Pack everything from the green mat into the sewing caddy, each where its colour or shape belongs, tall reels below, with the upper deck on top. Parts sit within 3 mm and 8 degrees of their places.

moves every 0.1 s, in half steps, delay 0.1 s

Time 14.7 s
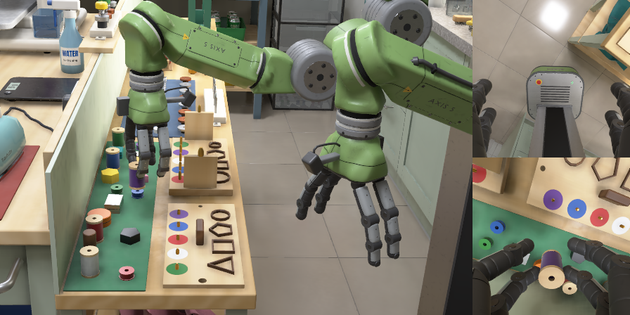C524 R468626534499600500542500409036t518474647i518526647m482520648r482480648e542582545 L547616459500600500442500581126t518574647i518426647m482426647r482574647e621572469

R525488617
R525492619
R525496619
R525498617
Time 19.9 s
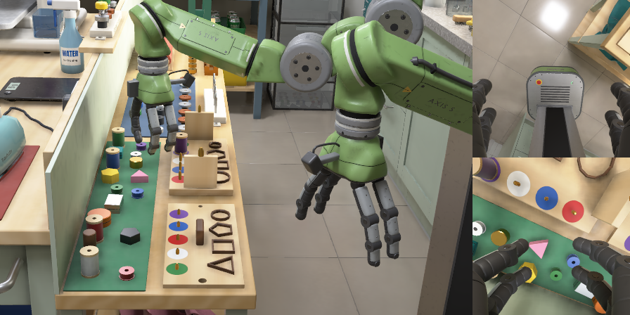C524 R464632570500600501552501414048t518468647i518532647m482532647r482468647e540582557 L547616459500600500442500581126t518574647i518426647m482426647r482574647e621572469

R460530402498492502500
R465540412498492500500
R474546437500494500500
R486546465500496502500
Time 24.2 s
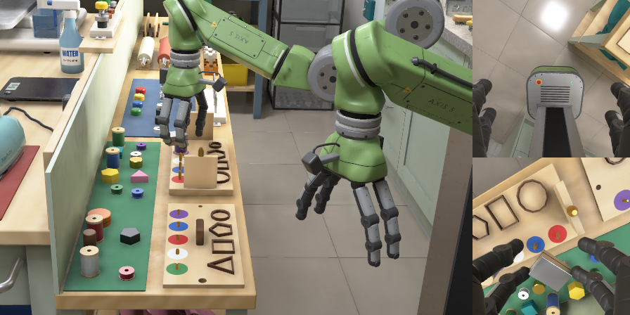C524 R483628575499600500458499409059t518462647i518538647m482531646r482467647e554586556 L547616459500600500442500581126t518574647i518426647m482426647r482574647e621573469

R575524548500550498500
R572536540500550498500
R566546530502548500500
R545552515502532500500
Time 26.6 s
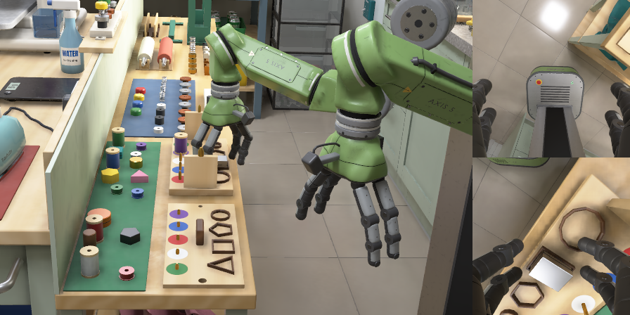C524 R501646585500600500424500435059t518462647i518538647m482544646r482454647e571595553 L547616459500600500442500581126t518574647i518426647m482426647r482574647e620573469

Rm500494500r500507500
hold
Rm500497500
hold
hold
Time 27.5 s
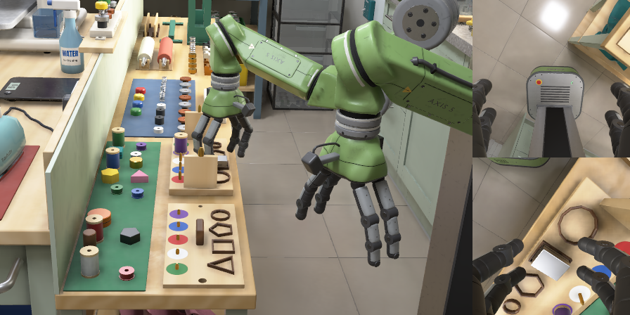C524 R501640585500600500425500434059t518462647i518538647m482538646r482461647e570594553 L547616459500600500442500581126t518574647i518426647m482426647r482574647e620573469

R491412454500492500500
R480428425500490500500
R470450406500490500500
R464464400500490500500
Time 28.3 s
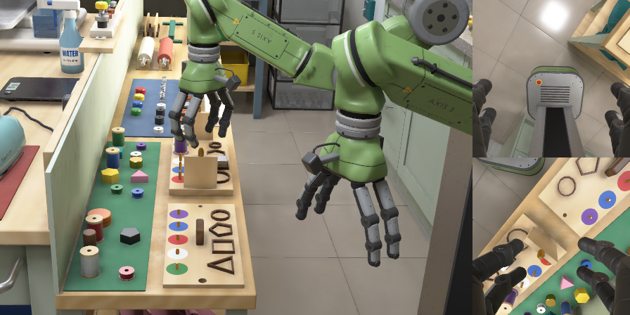C524 R490619554500600501434500425059t518462647i518538647m482538646r482462647e563584552 L547616458500600500442500581126t518574647i518426647m482426647r482574647e620573469

R456494396498488500500
R456498396498488502500
R454500397498490502500
R454502399498490502500
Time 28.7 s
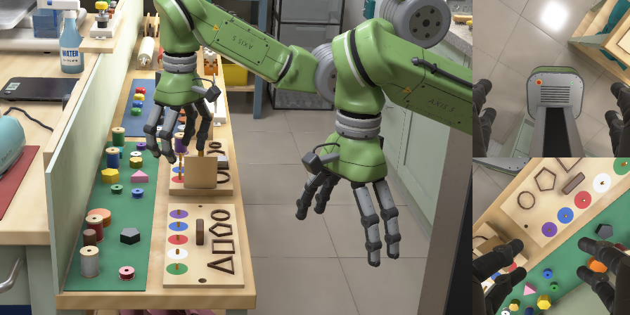C524 R480619533500600501440500420059t518462647i518538647m482538646r482462647e552584547 L547616458500600500442500581126t518574647i518426647m482426647r482574647e621573469

R452506399498488500500
R452510401498488500500
R452516401498490502500
R452520401498490502500
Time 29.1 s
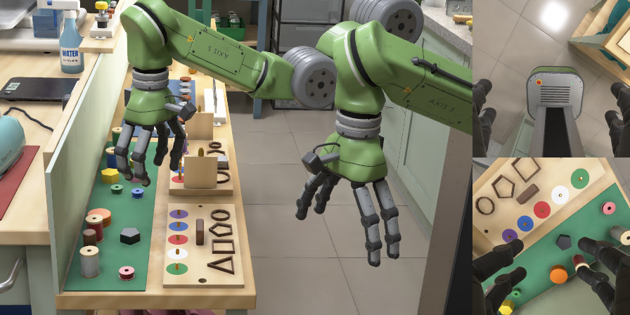C524 R470620512501600501446501416059t518462647i518538647m482538646r482462647e540584539 L547616458500600500442500581126t518574647i518426647m482426647r482574647e621573469

R450526403498488502500
R450534407498488502500
R453546415498490502500
R456554426498490502500
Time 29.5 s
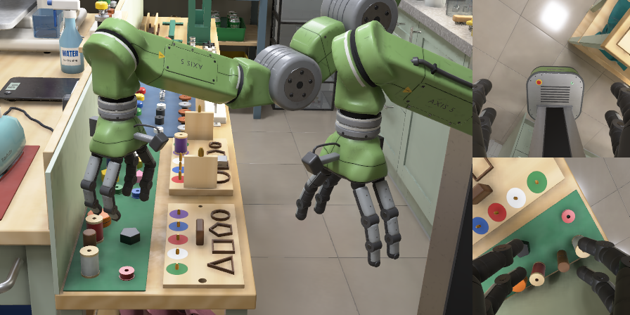C524 R460627492501600501453501412059t518462647i518538647m482538646r482462647e528581528 L547616458500600500442500581126t518574647i518426647m482426647r482574647e621573469

R467554450498492504500
R478548473496494504500
R489530491
R496512500
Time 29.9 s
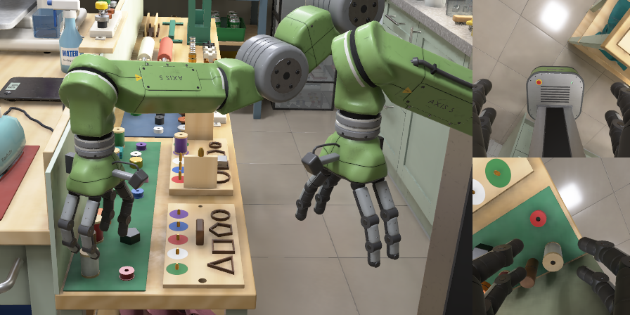C524 R454638483500600501457501410059t518462647i518538647m482538646r482462647e521575521 L547616458500600500442500581126t518574647i518426647m482426647r482574647e621573469

hold
hold
hold
R502498500
R502504500t500505500i500494500m500494500r500506500
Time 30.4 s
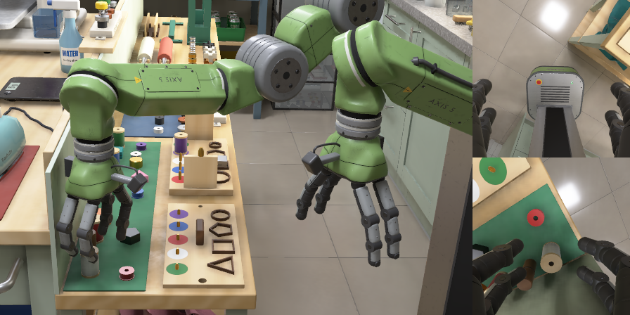C524 R453638483499600500457500410059t518462647i518538647m482538646r482462647e521575521 L547616458500600500442500581126t518574647i518426647m482426647r482574647e621573469

R504516500t500511500i500489500m500489500r500511500
R504524502t500505499i500493499m500493499r500507499
R502528502t500516496i500477494m500478494r500523494
R502524502t500503500i500497500m500498500r500503500
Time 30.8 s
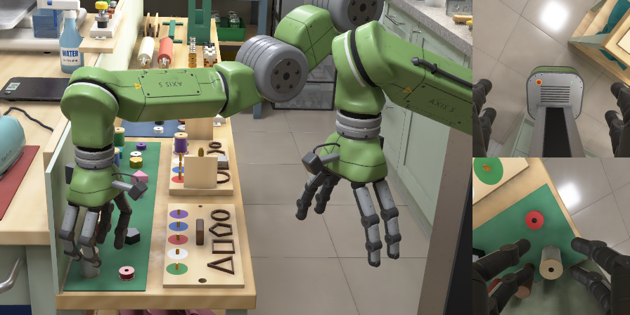C524 R453642483499600500457500410043t518470646i518529646m482529646r482471646e521575521 L547616458500600500442500581126t518574647i518426647m482426647r482574647e621573469

R502516500t500506499i500492498m500492499r500509498
R502508500t500497502i500507502m500506503r500494502
Ri500505502m500503502
R502498502500500500500i500505502r500495502
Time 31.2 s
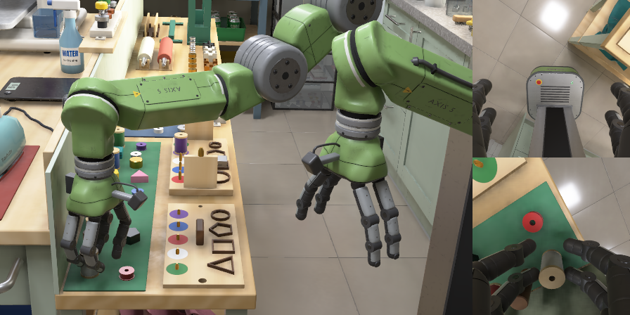C524 R453645483499600500457500410031t518476646i518523645m482524646r482477645e521575521 L547616458500600500442500581126t518574647i518426647m482426647r482574647e621573469

hold
hold
Rm500492500r500508500
hold
Rr500507500
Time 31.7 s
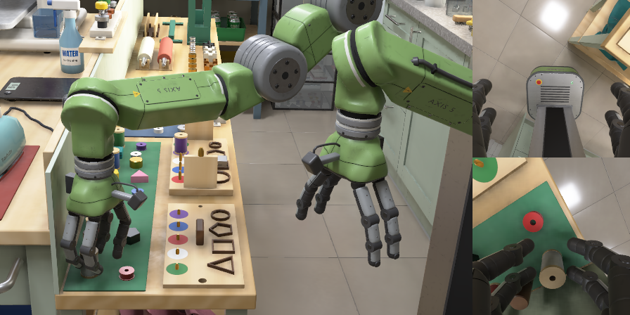C524 R453645483500600500457500410035t518474646i518526647m482525647r482475647e521575521 L547616458500600500442500581126t518574647i518426647m482426647r482574647e621573469

Rr500504500
Rm500495499r500506499
Rm500492498r500509498
Rm500490497r500511497
Rm500488496r500512496
Rm500486495r500513496
Rm500485494r500514495
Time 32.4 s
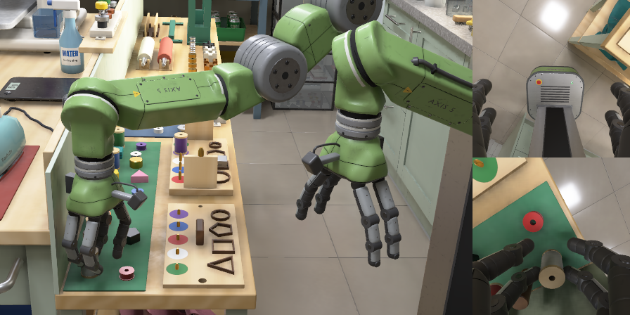C524 R453645483500600500457500410035t518474646i518526647m482520647r482481647e521575521 L547616458500600500442500581126t518574647i518426647m482426647r482574647e621573469

hold
hold
R502474500
R502448502
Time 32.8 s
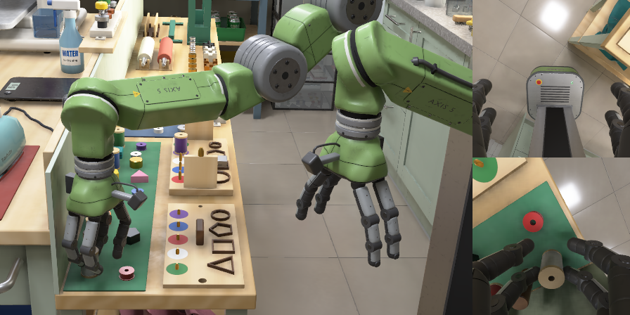C524 R453645483500600500457500410035t518474646i518526647m482519647r482481647e521575521 L547616458500600500442500581126t518574647i518426647m482426647r482574647e621573469

R505422510
R510414525
R517430557500504500500
R525456591
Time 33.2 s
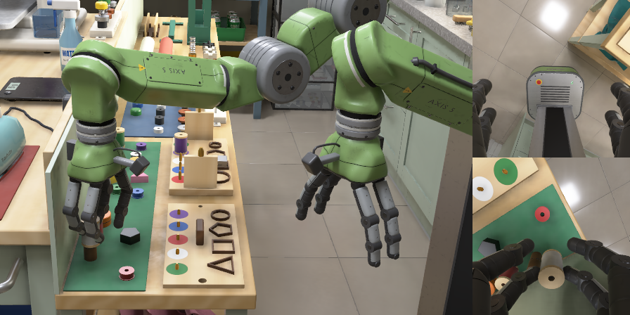C524 R454630486499600499457499410036t518474646i518526647m482519647r482481647e522576522 L547616458500600500442500581126t518574647i518426647m482426647r482574647e621573469

R530480610502506498500
R531486614502506498500
R531492614502506498500
R531494614
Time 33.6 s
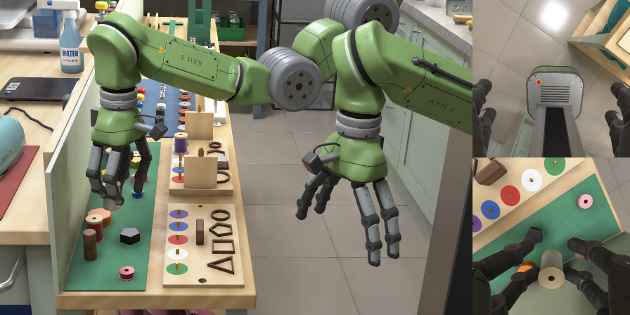C524 R460626508499600499454499411036t518474646i518526647m482519647r482481647e529583533 L547616459500600500442500581126t518574647i518426647m482426647r482574647e621573469

R531496614502504500500
R533498614502506500500
R533500614502506498500
R531502614502506498500
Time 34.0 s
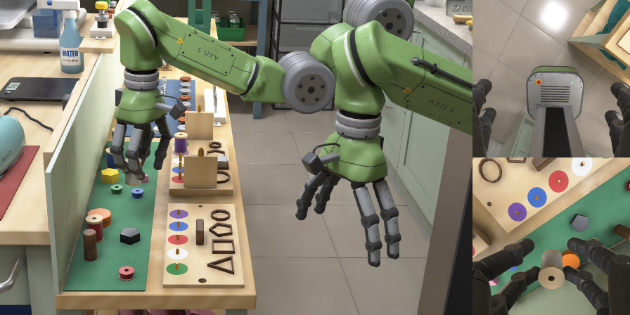C524 R466625531498600499450499413036t518474646i518526647m482519647r482481647e538587543 L547616458500600500442500581126t518574647i518426647m482426647r482574647e621573469

R531502614
R531504614502504500500
R533506614502506500500
R533508612502506500500
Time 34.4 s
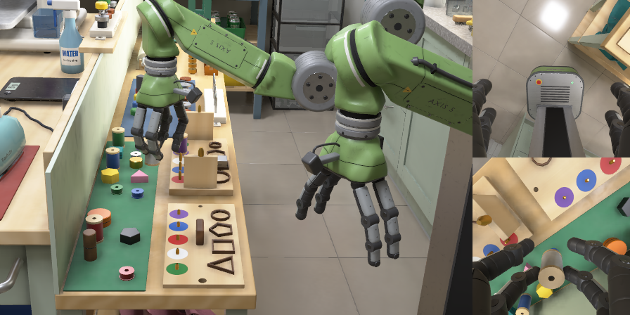C524 R472626554499600499448499415036t518474646i518526647m482519647r482481647e545589551 L547616459500600500442500581126t518574647i518426647m482426647r482574647e621573469

R531508612500506500500
R530512610
R530518608502504498500
R528522601502504498500
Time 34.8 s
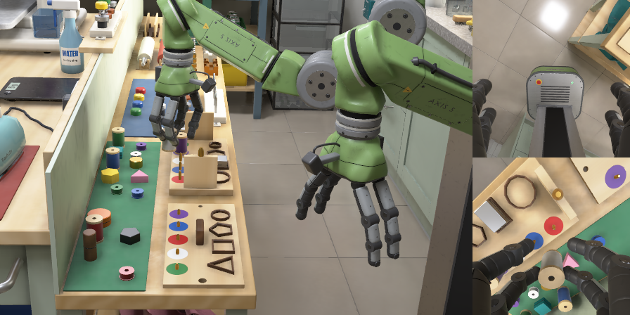C524 R478628577499600499445498417036t518474646i518526647m482519647r482481647e549590557 L547616459500600500442500581126t518574647i518426647m482426647r482574647e621573469

R523526579502504500500
R517528553502504502500
R510520525
hold
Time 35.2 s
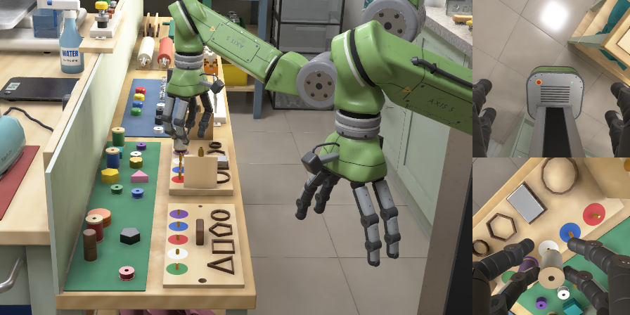C524 R482634591499600499442499418036t518474646i518526647m482519647r482481647e551591562 L547616459500600500442500581126t518574647i518426647m482426647r482574647e621573469

R502498500
hold
hold
R502504498502500498500
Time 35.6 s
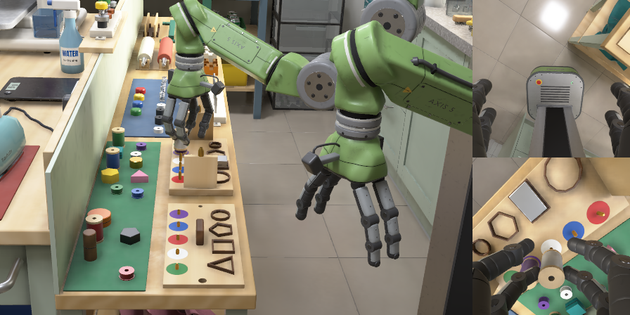C524 R482634592499600500442499418036t518474646i518526647m482519647r482481647e551592562 L547616458500600500442500581126t518574647i518426647m482426647r482574647e621573469

R502510498504500496500
R502514498
R502514500
R504520500
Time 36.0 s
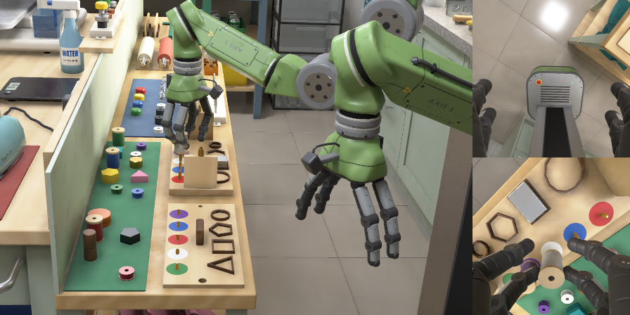C524 R482637592501600501442502418036t518474646i518526647m482519647r482481647e550592562 L547616459500600500442500581126t518574647i518426647m482426647r482574647e620573469

R504524500
R504522500
R502514502
R502506500
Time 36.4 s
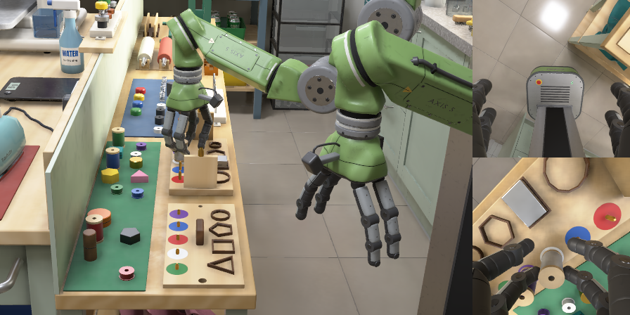C524 R482641592501600501442502418036t518474646i518526647m482519647r482481647e551593561 L547616459500600500442500581126t518574647i518426647m482426647r482574647e621573469

hold
hold
Rm500498500r500502499
Rm500496500r500504498
Rm500495500r500505498
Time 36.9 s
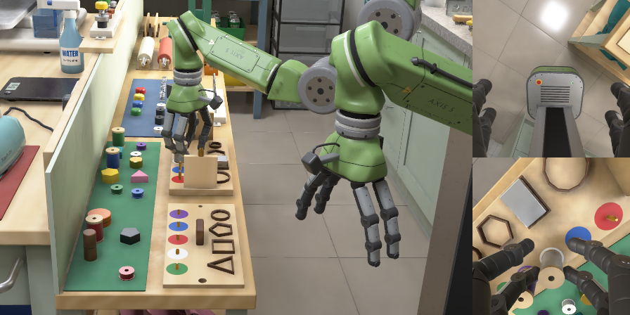C524 R482642592501600502442502418036t518474646i518526647m482520647r482480647e551594561 L547616459500600500442500581126t518574647i518426647m482426647r482574647e621573469

Rm500505500r500495500
Rm500508499r500491500
Rm500508498r500488500
Rm500505499r500494500
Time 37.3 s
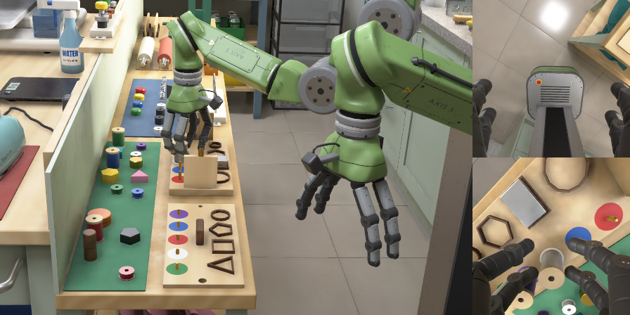C524 R482642592501600501442502418036t518474646i518526647m482525647r482474647e551594561 L547616459500600500442500581126t518574647i518426647m482426647r482574647e620573469

Rm500501500r500501500
Rm500499501
hold
R502498500
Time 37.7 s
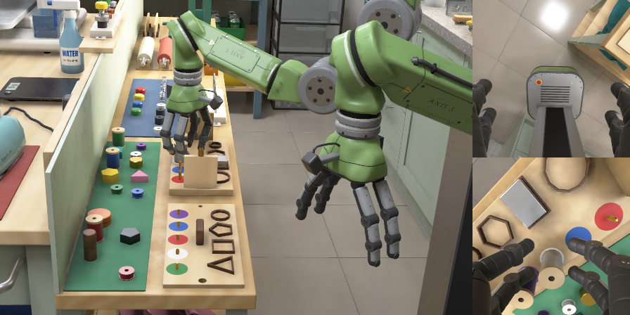C524 R482642592501600501442502418036t518474646i518526647m482527647r482473647e551594561 L547616459500600500442500581126t518574647i518426647m482426647r482574647e621573469

Rm500499500
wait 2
R502480500
R500462500
R480448497500496502500
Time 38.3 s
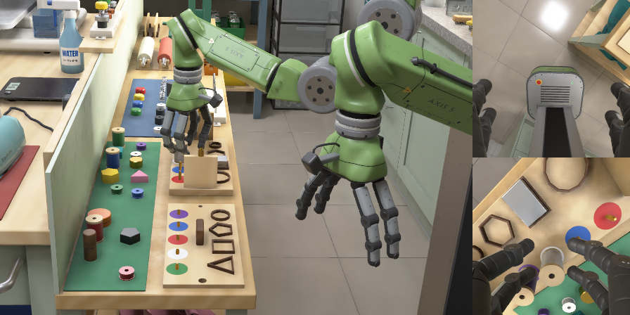C524 R482640592501600501442502418036t518474646i518526647m482526647r482473647e551593561 L547616459500600500442500581126t518574647i518426647m482426647r482574647e621573469

R457446492500492504500
R429458490502490506500
R413476489502488506500
R407494487502488506500
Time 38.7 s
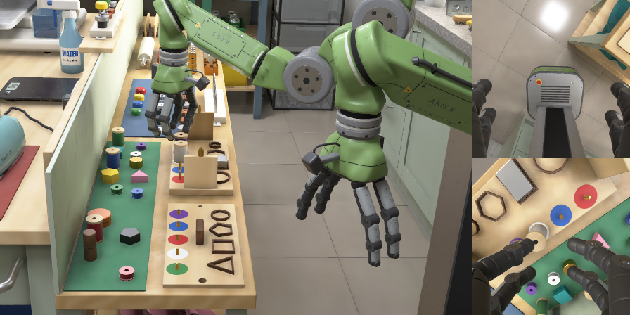C524 R471631590498600502447501415036t518474646i518526647m482526647r482473647e544589563 L547616459500600500442500581126t518574647i518426647m482426647r482574647e620573469

R405504488502488508500
R413516487503488510500
R423526488503490510500
R447534491502492508500
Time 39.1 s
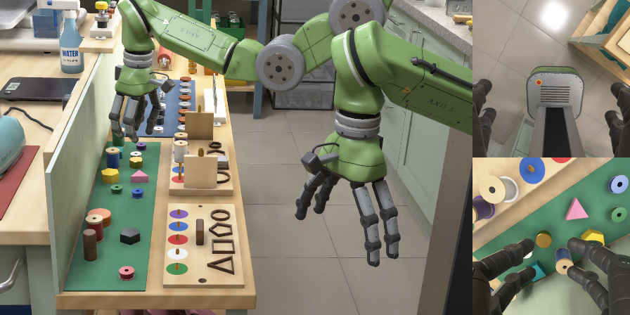C524 R452633588494600504454500411036t518474646i518526647m482526647r482473647e530584565 L547616459500600500442500581126t518574647i518426647m482426647r482574647e621573469

R470534496500494506500
R490524499
hold
hold
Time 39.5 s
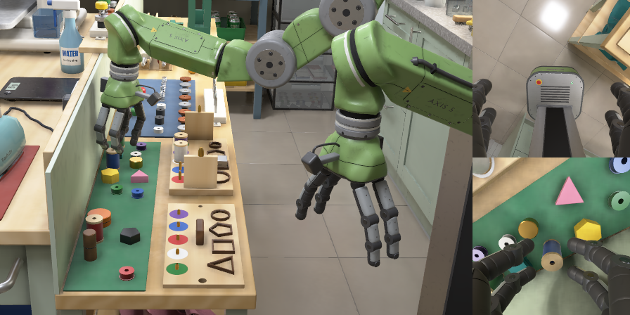C524 R446639587491600504457500410036t518474646i518526647m482526647r482473647e526583565 L547616459500600500442500581126t518574647i518426647m482426647r482574647e621573469

hold
hold
R502510498
R502522498
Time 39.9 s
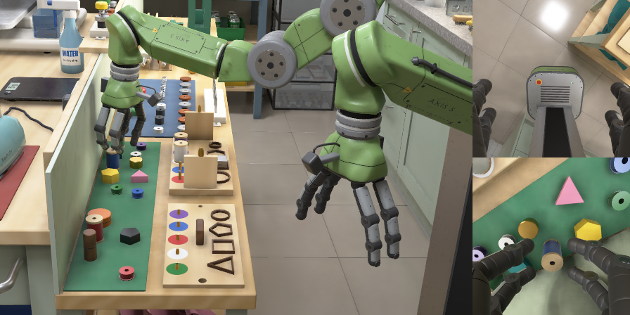C524 R446639587490599504457499410036t518474646i518526647m482526647r482473647e526583565 L547616459500600500442500581126t518574647i518426647m482426647r482574647e621573469

R502528498
R502526498
R502518500
R502512500
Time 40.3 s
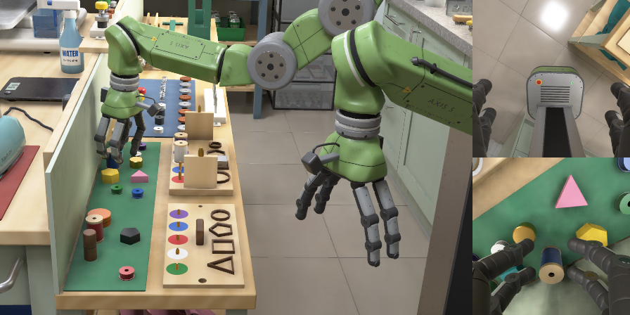C524 R446645587491600504457500410036t518474646i518526647m482526647r482473647e526584564 L547616459500600500442500581126t518574647i518426647m482426647r482574647e621573469

hold
hold
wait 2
Rm500491500r500509500
Rm500490500
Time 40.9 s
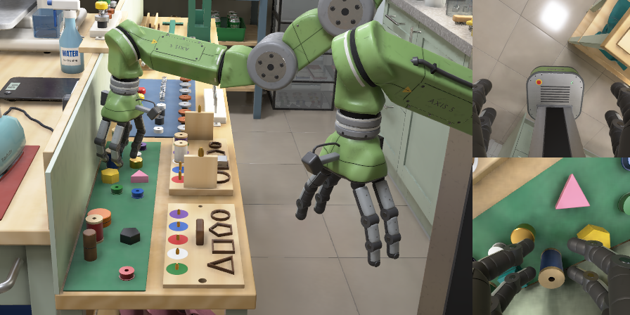C524 R445646587491599504457499410036t518474646i518526647m482526647r482473647e526584564 L547616459500600500442500581126t518574647i518426647m482426647r482574647e621573469

hold
Rm500494499r500504499
Rm500491498r500507498
Rm500488497r500509497
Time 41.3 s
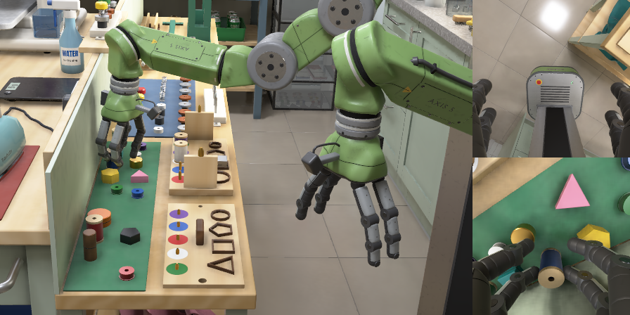C524 R445646587491599504457499410036t518474646i518526647m482520648r482479647e526584564 L547616459500600500442500581126t518574647i518426647m482426647r482574647e621573469

Rm500486496r500512496
Rm500484494r500514495
Rm500483493r500517494
hold
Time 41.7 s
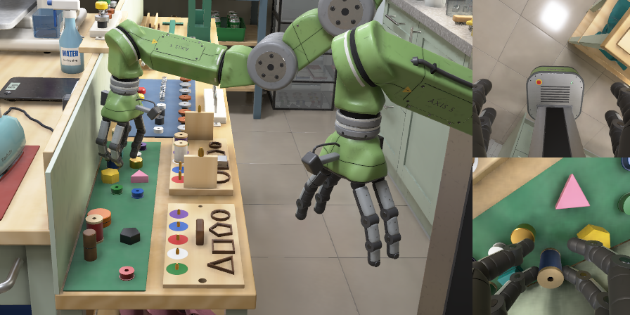C524 R445646587491599504457499410036t518474646i518526647m482518647r482479647e526584564 L547616459500600500442500581126t518574647i518426647m482426647r482574647e621573469

hold
R508478500
R516458497500504500500
R544446491500508500500
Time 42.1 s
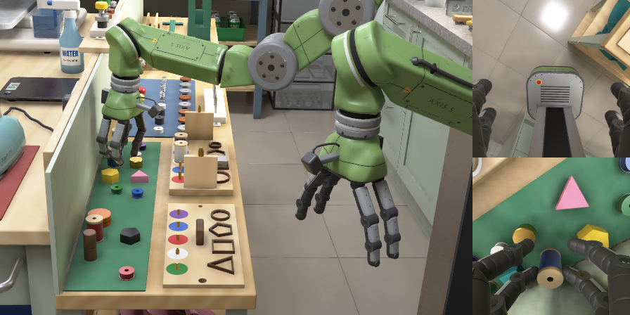C524 R446643587490599504457499410036t518474646i518526647m482518647r482479647e526584564 L547616459500600500442500581126t518574647i518426647m482426647r482574647e621573469

R575448484500510500500
R599458480500512500500
R607470480500514500500
R609486480500514498500
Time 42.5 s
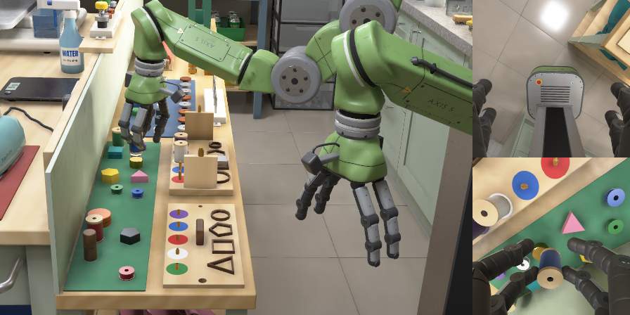C524 R461634584490599505450499413036t518474646i518526647m482518647r482479647e538589561 L547616459500600500442500581126t518574647i518426647m482426647r482574647e621573469

R605496480500512498500
R587506483500510498500
R563510488498508498500
R534508494
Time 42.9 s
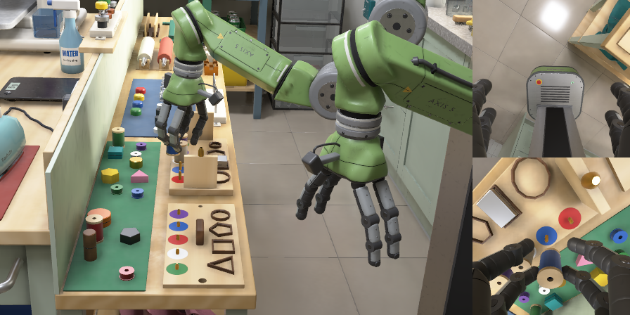C524 R480633580490599506443499418036t518474646i518526647m482518647r482479647e555595557 L547616459500600500442500581126t518574647i518426647m482426647r482574647e621573469

R514504497
hold
hold
R502504500502500498500
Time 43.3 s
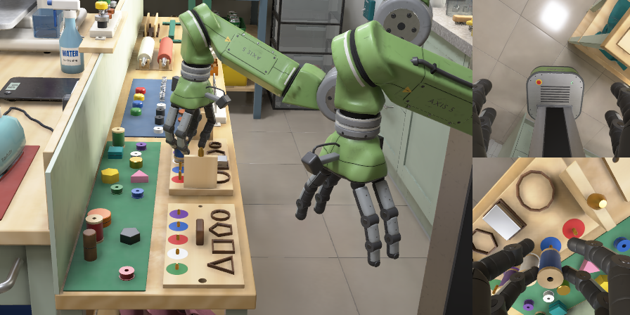C524 R483635580491599505443499418036t518474646i518526647m482518647r482479647e559596556 L547616459500600500442500581126t518574647i518426647m482426647r482574647e620573469

R502510498
R502514498
R502516498
R502520500
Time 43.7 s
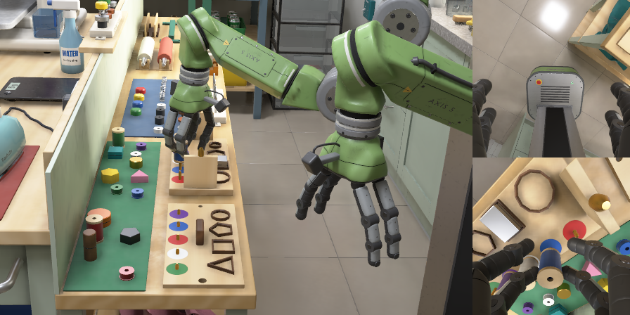C524 R483637579492600506442500418036t518474646i518526647m482518647r482479647e559596556 L547616459500600500442500581126t518574647i518426647m482426647r482574647e621573469

R502524500
R504522500
R502514500
R502506500
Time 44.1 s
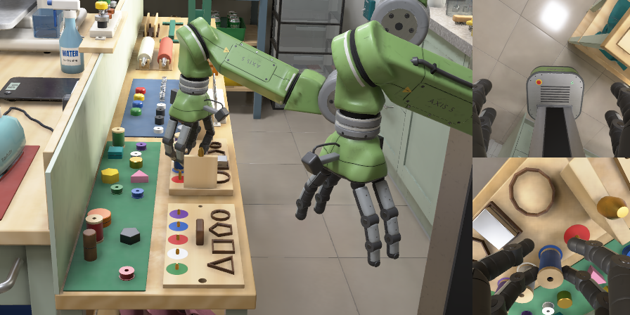C524 R483642579492600506442500418036t518474646i518526647m482518647r482479647e560597555 L547616459500600500442500581126t518574647i518426647m482426647r482574647e621573469

hold
hold
Rm500511500r500489500
Rm500510499
Rr500489499
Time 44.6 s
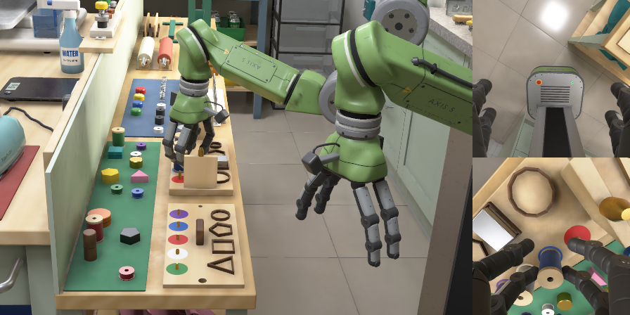C524 R482642579492599506443500418036t518474646i518526647m482519647r482478647e560597555 L547616458500600500442500581126t518574647i518426647m482426647r482574647e620573469

Rm500507500
Rm500502500r500501500
Rm500499500r500503500
hold
Rr500502500
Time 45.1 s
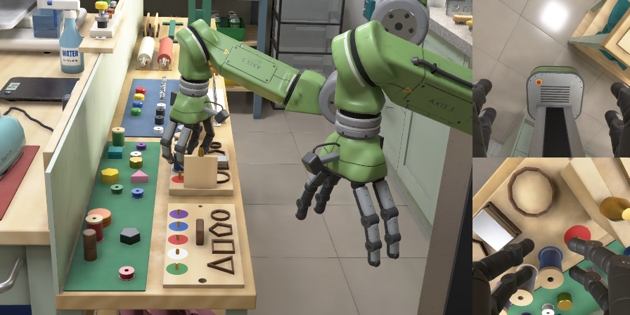C524 R482642579492600506442500418036t518474646i518526647m482528646r482470647e560597555 L547616459500600500442500581126t518574647i518426647m482426647r482574647e621573469

hold
Rr500501500
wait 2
R502480500t500498500i500502500m500501500
R498462500
R478448495500488500500
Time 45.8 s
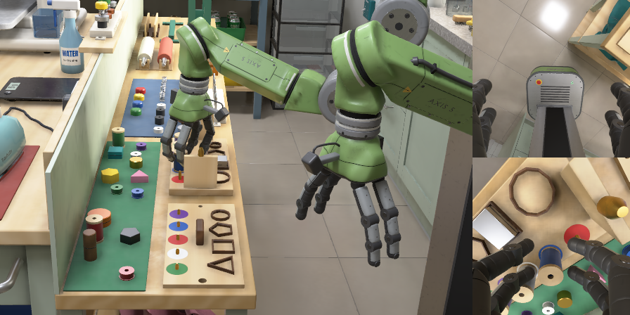C524 R482640579492599506442500418037t518473646i518527647m482527646r482472647e560597555 L547616459500600500442500581126t518574647i518426647m482426647r482574647e621573469

R453448491500476500500
R425462486500470500500
R409484483500468500500
R401502484500466500500
